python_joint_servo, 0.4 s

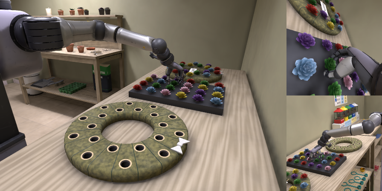R joints 92 -6 -78 95 118 -52 -53, 466 -505 908, 0 0 -100, 67 -74 0, 44, tips 13 9 104, 20 66 105, 5 67 106, -8 34 55. Torso joints 768. Base. Camera -339 -690 1177, 84 37 -39, 40 -91 1
arm.servo_j([1.609, -0.113, -1.358, 1.651, 2.068, -0.900, -0.928])
arm.gripper.move(0.044)
arm.move_thumb(0.013, 0.009, 0.104)
arm.move_index(0.020, 0.066, 0.105)
arm.move_middle(0.005, 0.067, 0.106)
arm.move_ring(-0.008, 0.034, 0.055)
torso.move(0.768)
base.move(0.000, 0.000, 0.000)

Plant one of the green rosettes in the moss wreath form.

arm.servo_j([1.629, -0.119, -1.384, 1.660, 2.036, -0.923, -0.910])
arm.gripper.move(0.027)
arm.move_thumb(0.014, 0.019, 0.103)
arm.move_index(0.020, 0.063, 0.105)
arm.move_middle(0.005, 0.063, 0.105)
arm.move_ring(-0.008, 0.034, 0.052)
torso.move(0.766)
